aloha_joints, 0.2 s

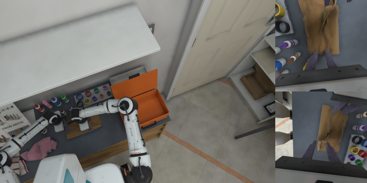R joints 101 13 -114 91 101 -69 -15, 450 -32 82, 0 0 -100, 100 -2 0, 45. L joints 90 24 -111 80 94 -69 -35, 517 124 27, 0 -1 -100, -100 1 0, 33. Torso joints 352. Base. Camera 63 -234 1281, 38 -15 -91, -38 -93 -1
[1.570, 0.411, -1.932, 1.396, 1.641, -1.209, -0.613, 0.25, 1.761, 0.234, -1.988, 1.596, 1.757, -1.203, -0.266, 0.35, 0.352, 0.000, 0.000, 0.000]

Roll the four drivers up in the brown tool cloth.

[1.551, 0.405, -1.935, 1.383, 1.629, -1.196, -0.615, 0.25, 1.761, 0.234, -1.988, 1.596, 1.757, -1.203, -0.266, 0.35, 0.352, 0.000, 0.000, 0.000]
